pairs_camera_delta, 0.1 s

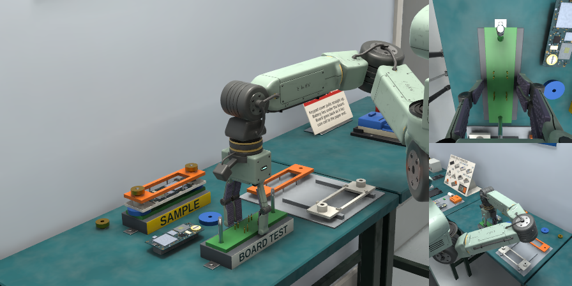R 66 153 1264, 4 95 32, -75 -19 64, 64. Base. Camera 616, -4 -94 -33

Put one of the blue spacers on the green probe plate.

position x=-11 y=-31 z=+5 rotation rx=+1.3 ry=-0.7 rz=+1.8 grip=+5 | base forward=+0 left=+0 turn_left=+0.0
